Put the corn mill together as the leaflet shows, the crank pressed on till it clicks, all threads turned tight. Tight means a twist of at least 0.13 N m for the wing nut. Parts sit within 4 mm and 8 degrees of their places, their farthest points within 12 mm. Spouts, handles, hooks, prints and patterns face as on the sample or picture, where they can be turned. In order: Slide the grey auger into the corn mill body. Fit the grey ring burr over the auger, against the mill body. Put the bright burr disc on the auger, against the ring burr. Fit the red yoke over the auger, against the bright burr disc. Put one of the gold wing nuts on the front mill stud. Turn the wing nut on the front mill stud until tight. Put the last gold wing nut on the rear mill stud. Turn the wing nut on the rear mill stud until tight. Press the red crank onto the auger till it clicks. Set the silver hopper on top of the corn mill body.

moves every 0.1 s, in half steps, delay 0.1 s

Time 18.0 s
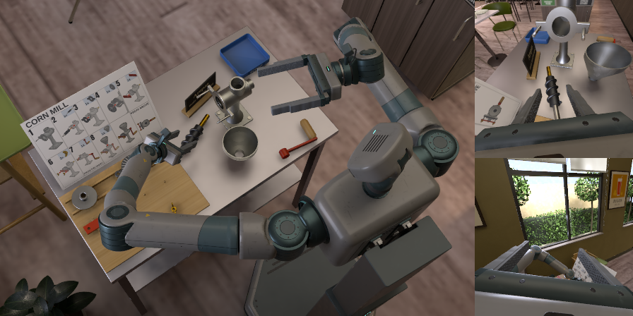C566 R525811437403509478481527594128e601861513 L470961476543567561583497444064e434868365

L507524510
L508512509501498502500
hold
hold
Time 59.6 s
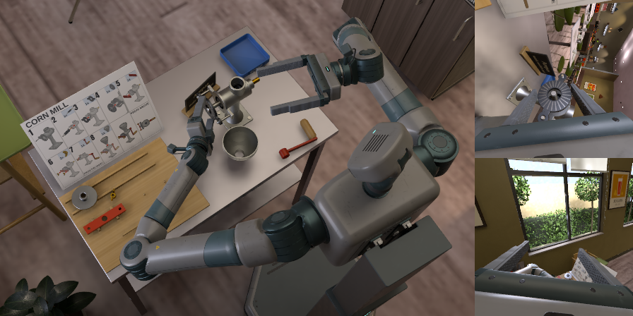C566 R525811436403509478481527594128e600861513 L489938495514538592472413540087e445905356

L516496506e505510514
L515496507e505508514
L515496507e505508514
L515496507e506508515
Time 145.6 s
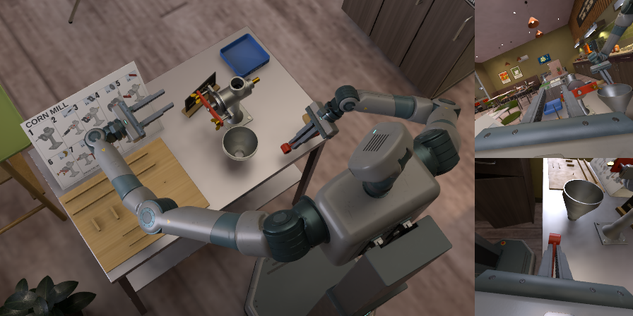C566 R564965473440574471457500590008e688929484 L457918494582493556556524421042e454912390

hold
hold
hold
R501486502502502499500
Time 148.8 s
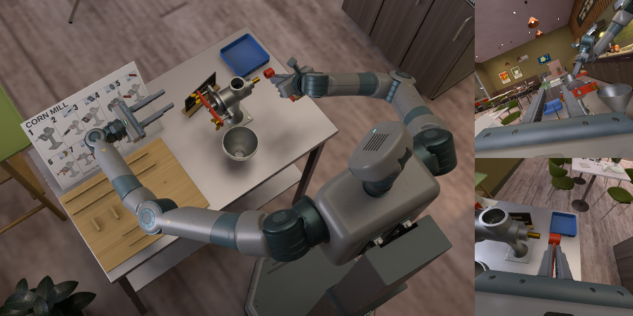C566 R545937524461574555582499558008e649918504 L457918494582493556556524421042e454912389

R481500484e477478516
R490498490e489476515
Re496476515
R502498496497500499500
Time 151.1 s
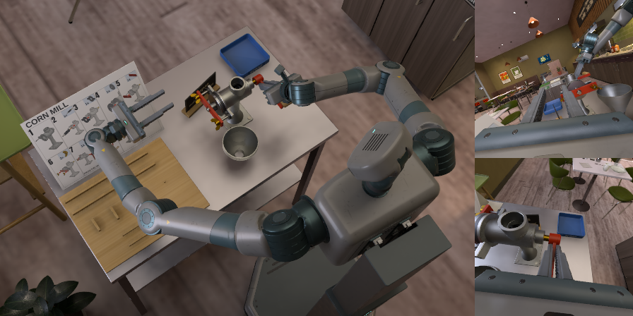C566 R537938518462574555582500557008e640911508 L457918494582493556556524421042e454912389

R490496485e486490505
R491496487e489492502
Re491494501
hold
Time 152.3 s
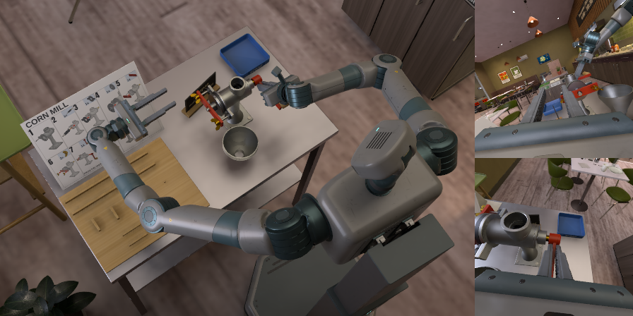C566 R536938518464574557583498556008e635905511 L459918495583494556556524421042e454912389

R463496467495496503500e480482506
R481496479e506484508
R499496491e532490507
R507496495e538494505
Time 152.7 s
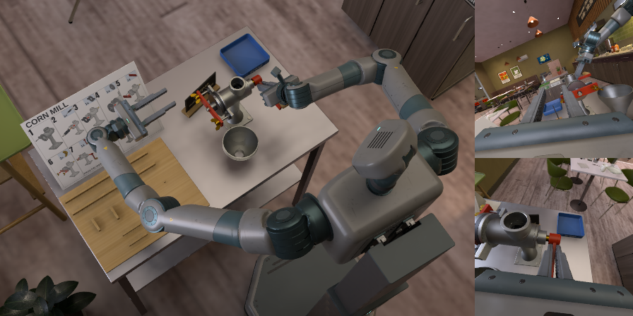C566 R536938518464574557583497555008e634901513 L459918495582494556556524421042e454912389

R509496499e532498504
R509496499e522496504
R507496500
R507496500
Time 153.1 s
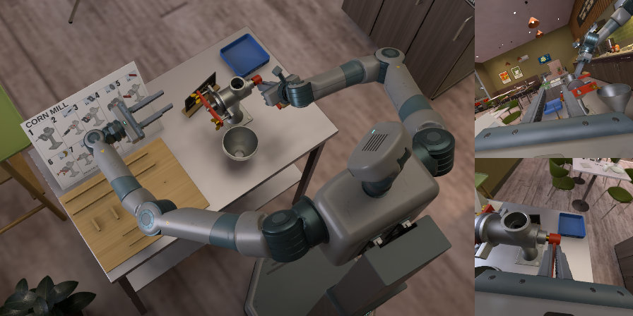C566 R536938518462574556582499557008e639900514 L457919494582493557556524421042e454912388

hold
R509496499
hold
hold
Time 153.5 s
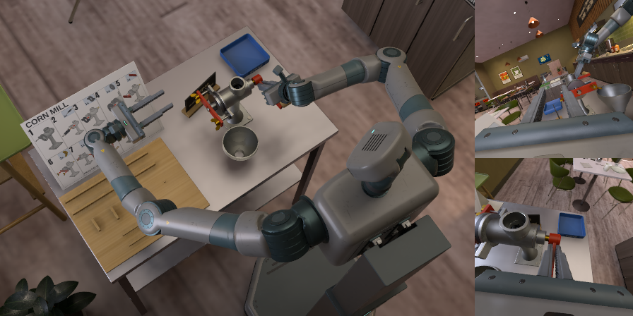C566 R536938518462574555582499557008e640900514 L457919494582493556556524421042e454912389

hold
R509500499498500501507
R508502497
R507510495501500502500
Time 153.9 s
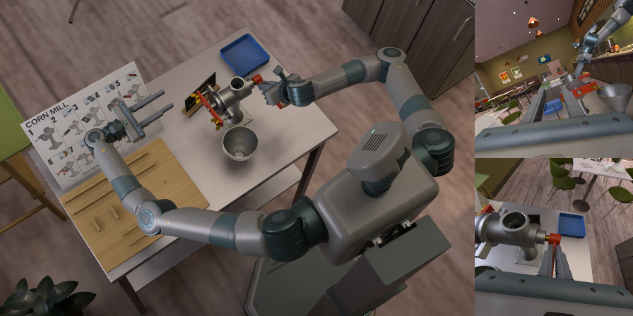C566 R536938518462574555582500557008e640900514 L457918494582493556556524421042e454912389

R505518494504500502500
R504528495504500502500
R502532499502500503500
R499536503501500502500
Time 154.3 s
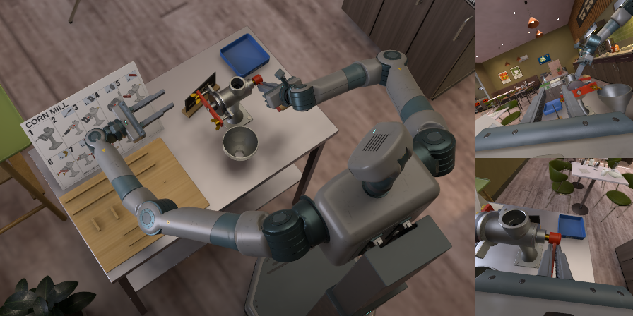C566 R536941518459570559582500557008e641903512 L458918494582493556556524421042e454912389

R497536507501500502500
R495532511502498503500e507508495
R495530513504500502500e501496502
R490530517502500503500e495472513
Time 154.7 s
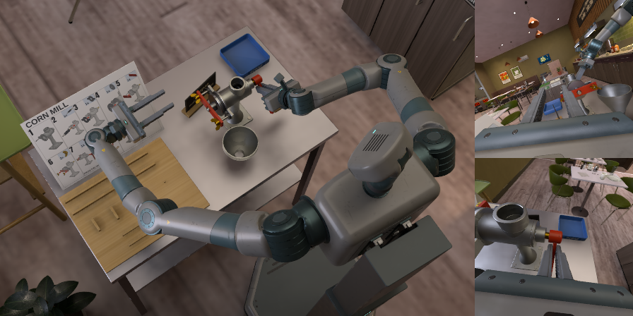C566 R535945520458567561582500557008e642905511 L458918494582493556556524421042e454912389

R489528520501500502500e487448524 L503498501
R489524522501500502500e482436527
R489520522e478436525
R492516520500500500500e481448518
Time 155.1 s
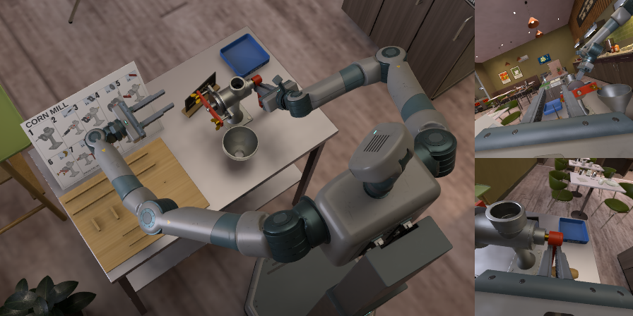C566 R532948523456563563582500558008e639896515 L458918494582493556556524421042e454912390

R494514516e485464513
R497512514e490480507
Re494492502
hold
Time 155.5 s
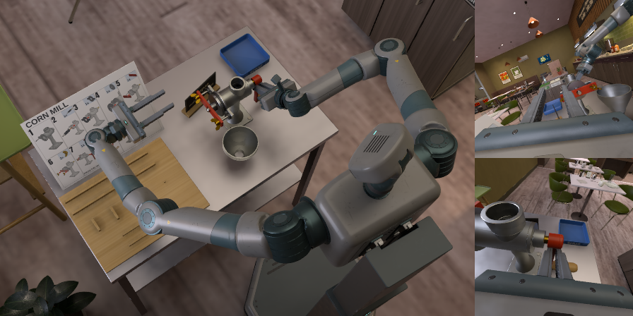C566 R531948525455563564582500558008e638892517 L458918494582493556556524421042e454912390

hold
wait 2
R500506507497502499500e494494502
R498504508497504502500e491486504
R497502507e489482505
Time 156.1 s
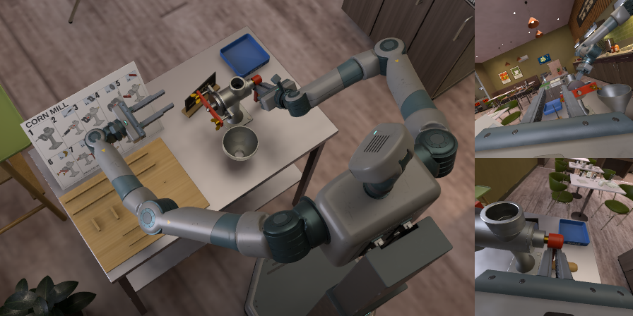C566 R531948525455563564582500558008e637891517 L458918494582493556556524421042e454912390

R497500507498504504500e491484504
R498498504e492488503
hold
R499498503
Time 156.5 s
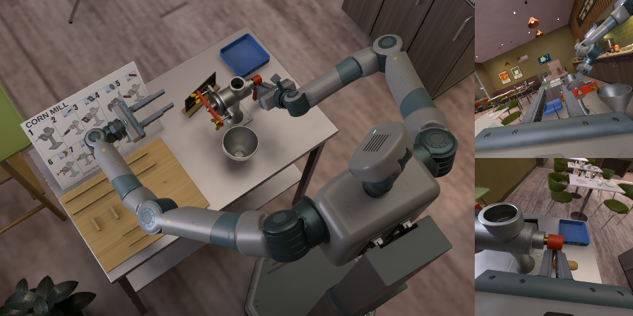C566 R531948525456563564583501556008e636888518 L457918494582493556556524421042e454912389

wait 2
R503498501
R504496499500500500500e499490503
R507496500e499488503
R509496503e502490503
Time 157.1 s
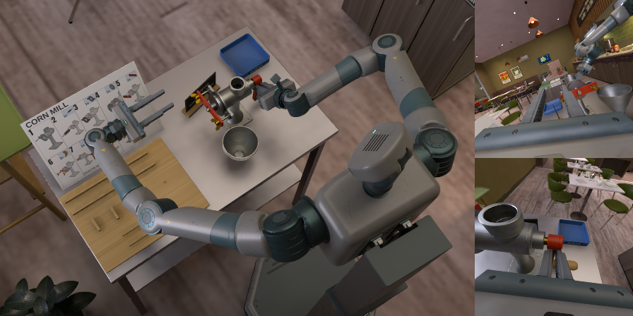C566 R531948525456563564583501556008e636888518 L457918494582493556556524421042e454912389

R512496504e507494503
hold
R509496503
hold
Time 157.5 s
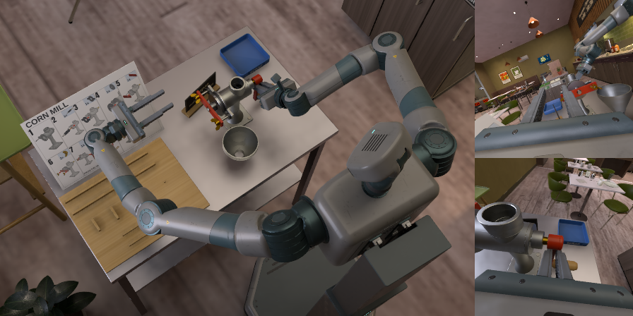C566 R531948526456563564582500557008e636886518 L457918494582493556556524421042e454912389

hold
R504496499500500500500
hold
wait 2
R504498499501500502518
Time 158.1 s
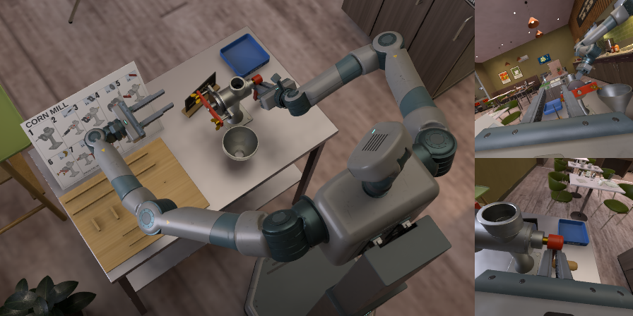C566 R531948525456563564582500557008e636886518 L457918494582493556556524421042e454912389

hold
hold
hold
R505498497
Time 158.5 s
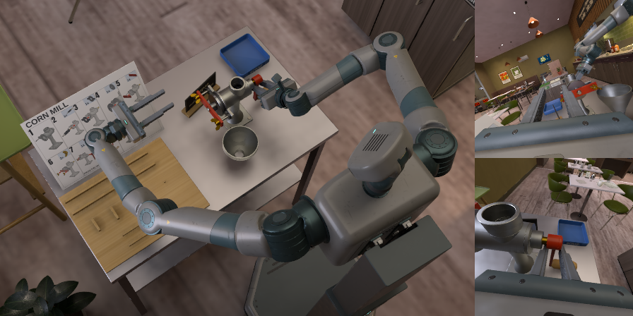C566 R532948526455563564582500557026e636886518 L458918494582493556556524421042e454912389

R510492493498502501500
R517482486
R523470474
R529460461500500500500
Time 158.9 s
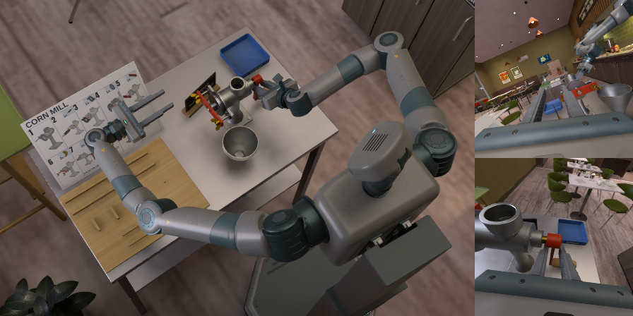C566 R533947524456563564583501556026e637886518 L457918494582493556556524421042e454912389

R532450451502498499500e502476506
R530442445501494497500
R523430445499488496500
R512422448498480494540
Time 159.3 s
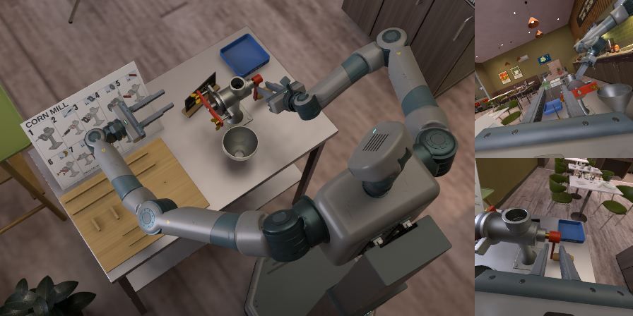C566 R538937515454563562581500559026e638881520 L457918494582493556556524421042e454912389

R502414450499470491540
R493416451499460491540e521420512
R488422450498456489540e526414513
R488432450496454491540e534418511
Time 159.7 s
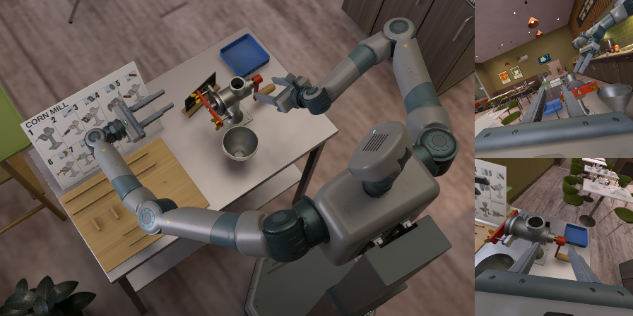C566 R537925508447566554569497572089e640873521 L457918494582493556556524421042e454912389

R486444449496452491525
R486454449497452492500
R486466449497452495500
R487476446497452495500
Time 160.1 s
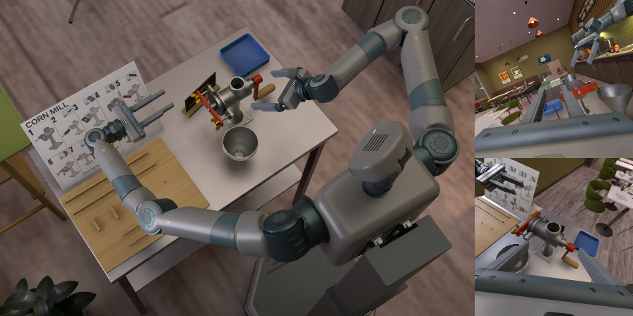C566 R535916499439570537547495588128e645860523 L457918494582493556556524421042e454912389

R487484446496452498500e529468500
R486492444496452498500
R486500444497452499500
R487510443496452501500
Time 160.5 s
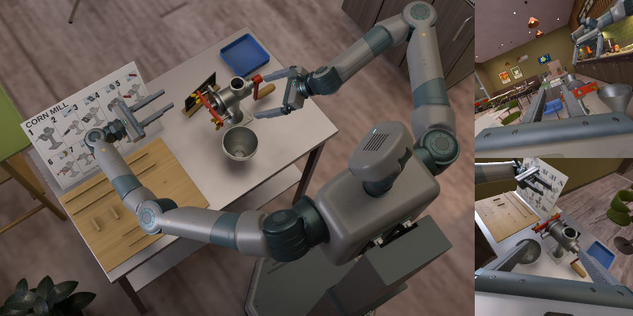C566 R532913490432572517521496598128e649854523 L457918494582493556556524421042e454912389

R488524440495452503500
R488540440495452506500e504514499
R487560439496452508500
R485576443496456508500
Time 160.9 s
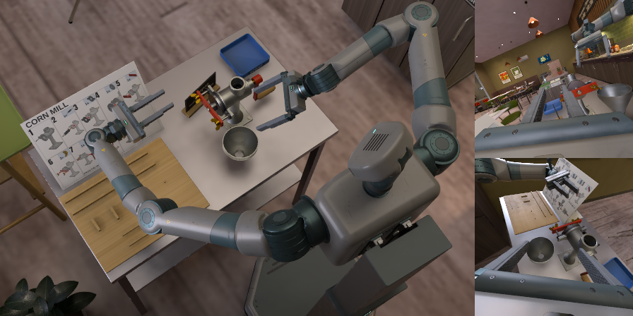C566 R529919479429570493489499599128e651856523 L457918494582493556556524421042e454912389

R482592449496464508500
R478598457496474508500e469570497
R476596468497484507500e465570495
R477582477e467564494
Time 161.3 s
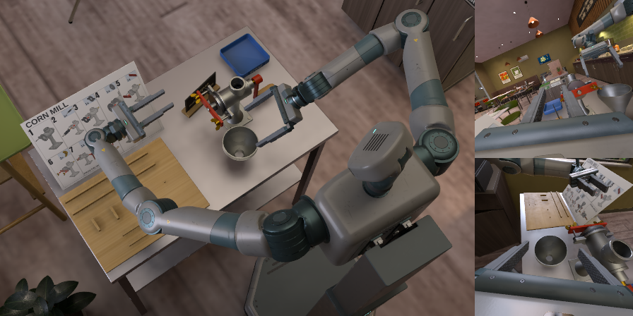C566 R525934473429567480473500596128e648864522 L457918494582493556556524421042e454912389

R481560486e471550493
R487538492500498500500e479534495
R494518495e489516498
R499506498e494506499
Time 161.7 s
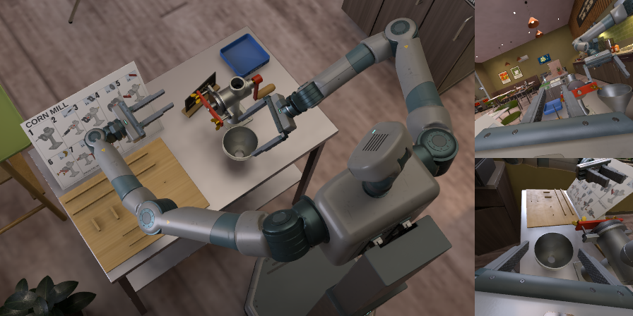C566 R522944470429566477470500595128e643874521 L457918494582493556556524421042e454912389

Re497502499
hold
hold
hold
hold
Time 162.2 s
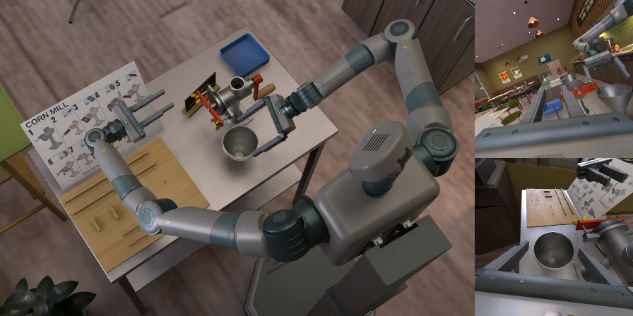C566 R522944470429566477470500595128e643875521 L457918494582493556556524421042e454912389

R497506499
R491518497
R481534494e472522495
R474544494
R473546492
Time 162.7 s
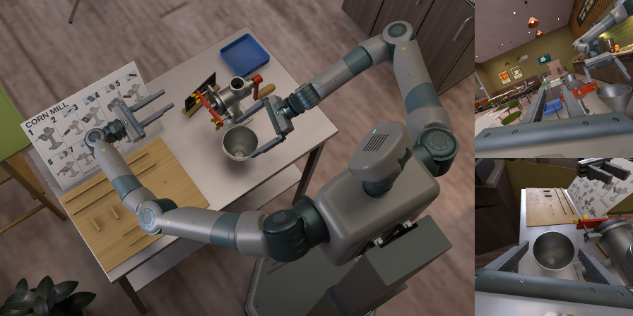C566 R520947470429566477470500595128e641877521 L457918494582493556556524421042e454912389

R474544491
R482532491
R488522494
R495512496
